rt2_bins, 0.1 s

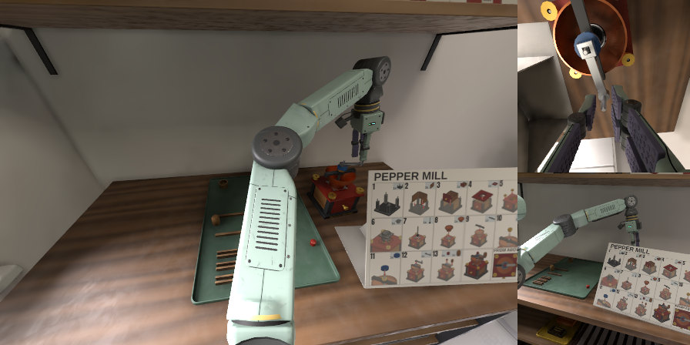R 786 -314 216, 1 -23 -97, 100 4 0, 20. Base. Camera 244 5 496, 82 5 -57, 6 -100 0

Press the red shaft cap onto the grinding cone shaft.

0 127 132 134 129 128 116 187 128 128 128
